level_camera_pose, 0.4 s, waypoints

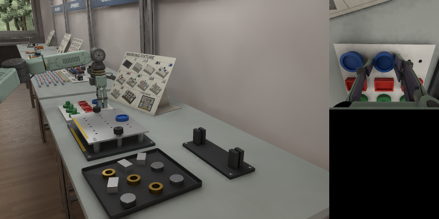R -329 409 1360, 0 100 0, 48 0 -88, 52. Base. Camera 1305, 0 31 95, 100 0 0
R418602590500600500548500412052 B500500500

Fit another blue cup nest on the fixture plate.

R418585588500600500548500413042
